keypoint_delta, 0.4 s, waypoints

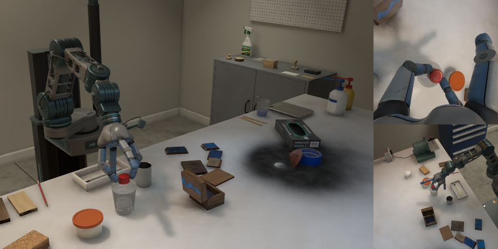R -169 569 1020, 28 82 -50, -87 -1 -49, 30, tips 0 -24 158, 114 0 146, 0 25 157, -114 0 146. Camera 1592, 1 36 93, 100 -4 0

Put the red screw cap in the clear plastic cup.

R499515499489500494515500508t500503499i500500500m500495498r500500500
